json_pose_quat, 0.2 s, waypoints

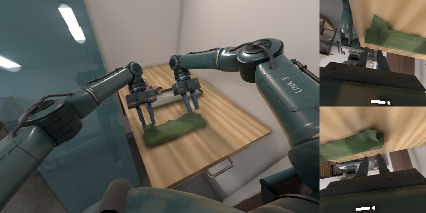R 450 -269 889, -74 -11 -67, 15 -99 0, 26. L 420 -68 888, -74 -11 -66, 14 -99 0, 26. Base. Head -16 42. Camera 110 -23 1251, 72 -20 -67, -27 -96 0
{"right": {"position": [0.450, -0.269, 0.889], "rotation": [0.029, 0.911, 0.067, -0.406], "gripper": 0.026}, "left": {"position": [0.420, -0.068, 0.888], "rotation": [0.031, 0.909, 0.063, -0.410], "gripper": 0.026}, "base": [0.000, 0.000, 0.000], "head": [-0.278, 0.731]}

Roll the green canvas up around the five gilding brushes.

{"right": {"position": [0.452, -0.269, 0.889], "rotation": [0.031, 0.911, 0.068, -0.405]}, "left": {"position": [0.423, -0.068, 0.888], "rotation": [0.027, 0.911, 0.063, -0.406]}}
